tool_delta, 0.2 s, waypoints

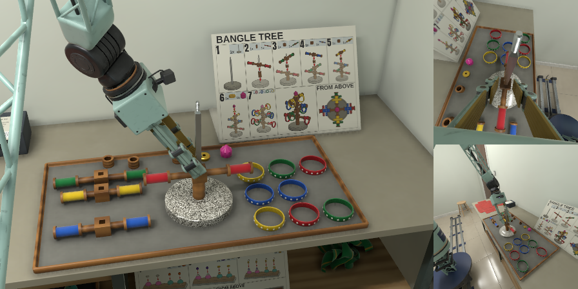R -47 701 941, 52 85 11, 19 1 -98, 44. Camera 1642, 1 57 82, 100 -1 0

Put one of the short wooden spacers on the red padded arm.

R480497472503496495501
